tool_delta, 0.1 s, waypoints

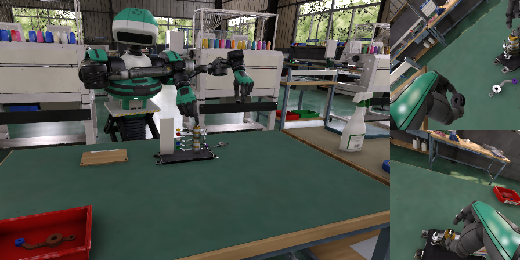R 16 269 953, 32 95 2, 3 1 -100, 20, tips 15 22 124, 15 70 125, 6 45 63, -10 42 56, -22 42 51. L 216 225 1147, -1 100 0, -33 -1 94, 15, tips 15 -26 124, 15 -67 125, 7 -45 63, -10 -43 56, -22 -42 51. Base. Camera 428, 1 31 95, 100 -3 0

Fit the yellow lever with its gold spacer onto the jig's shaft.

R547459488503501491506t500496500i500505500m500499511r500498506l501497507 L499500500500500501485t501486496i503514496m500500500r500500500l501501501 B500500500
